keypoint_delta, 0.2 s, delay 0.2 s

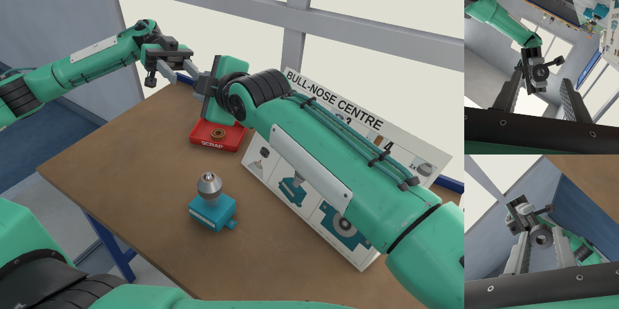R -68 331 534, -50 38 78, -27 79 -55, 29. L -110 344 595, 53 5 -85, 81 27 52, 50. Base. Camera 1480, -2 70 71, 100 2 0

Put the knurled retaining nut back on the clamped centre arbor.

R504509508487490491502447528 L513522488496448495497421515 B500500500
